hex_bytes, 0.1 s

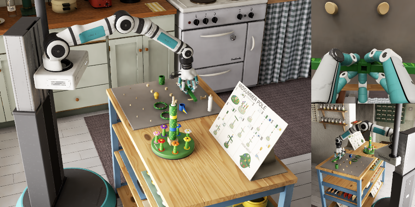R 186 1231 2272, 11 99 4, 56 -9 82, 23, tips 0 -24 145, 21 -11 144, 8 19 144, -9 10 140, -19 -3 143. Base. Camera 2073, 0 50 86, 100 1 0

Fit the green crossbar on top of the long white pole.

7E17E36ED800800800F2B8008008008008008007FF7F47F380080080080C7F27F3800800800
